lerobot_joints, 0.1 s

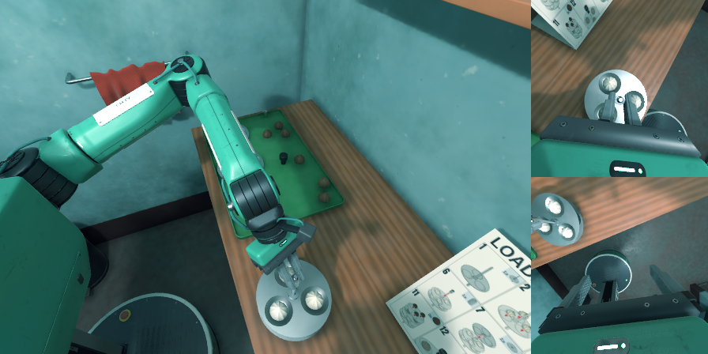R joints 124 51 -96 118 -62 98 -112, 451 -218 302, 0 0 -100, 0 -100 0, 110. L joints 105 31 -102 109 -91 53 23, 587 -1 166, 28 -44 -85, -84 -55 0, 16. Torso joints 525. Base. Camera 517 -195 706, 7 66 -74, 99 -16 -4
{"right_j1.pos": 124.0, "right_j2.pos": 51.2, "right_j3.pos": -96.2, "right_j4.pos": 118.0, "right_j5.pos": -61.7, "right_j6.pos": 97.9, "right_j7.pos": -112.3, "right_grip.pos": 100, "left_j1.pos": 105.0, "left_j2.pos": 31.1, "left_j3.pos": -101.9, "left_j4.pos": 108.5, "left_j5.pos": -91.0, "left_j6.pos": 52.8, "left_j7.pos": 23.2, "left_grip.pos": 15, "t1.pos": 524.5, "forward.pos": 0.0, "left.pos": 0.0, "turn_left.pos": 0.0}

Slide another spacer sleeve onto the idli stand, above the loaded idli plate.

{"right_j1.pos": 123.9, "right_j2.pos": 51.2, "right_j3.pos": -96.2, "right_j4.pos": 118.1, "right_j5.pos": -61.8, "right_j6.pos": 97.9, "right_j7.pos": -112.3, "right_grip.pos": 100, "left_j1.pos": 102.9, "left_j2.pos": 30.9, "left_j3.pos": -103.6, "left_j4.pos": 108.9, "left_j5.pos": -94.5, "left_j6.pos": 50.6, "left_j7.pos": 24.7, "left_grip.pos": 9, "t1.pos": 525.0, "forward.pos": 0.0, "left.pos": -0.1, "turn_left.pos": 0.0}
